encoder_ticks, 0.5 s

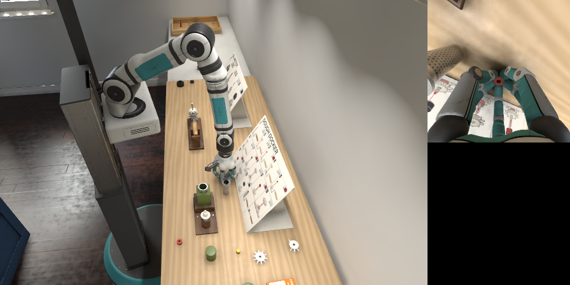R joints 28 53 119 -1 8 -82, 414 -186 14, 0 0 -100, 57 82 0, 17, tips 0 -16 146, 16 -5 146, 10 13 146, -10 13 146, -15 -5 146. Torso joints 872. Base. Camera 72 -1038 1059, 24 70 -67, 94 -34 -2
2364,2649,3405,2035,2138,1115,17,0,-16,146,16,-5,146,10,13,146,-10,13,146,-15,-5,146,872,0,0,2048

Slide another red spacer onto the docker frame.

2359,2578,3444,2037,2170,1118,1,0,-8,142,3,0,139,1,2,139,-1,2,139,-2,-1,139,872,0,0,2048
